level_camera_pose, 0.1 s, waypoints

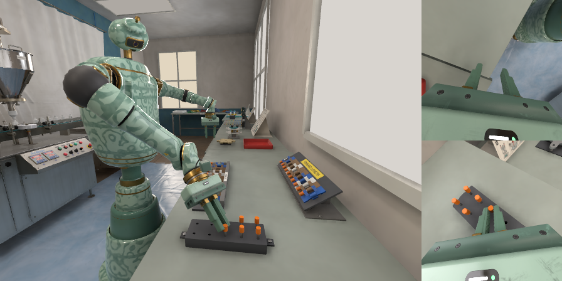R 24 311 437, 49 71 -52, -73 1 -68, 10. L -6 245 1266, 0 100 1, -100 0 -7, 42. Base. Camera 365, 0 21 98, 100 2 0
R506578359549571448427501432010 L498561566500600501400500493042 B500500500

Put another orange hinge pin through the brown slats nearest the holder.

R506575359548571448426501433000 L498561567500600500400500494042 B500501500
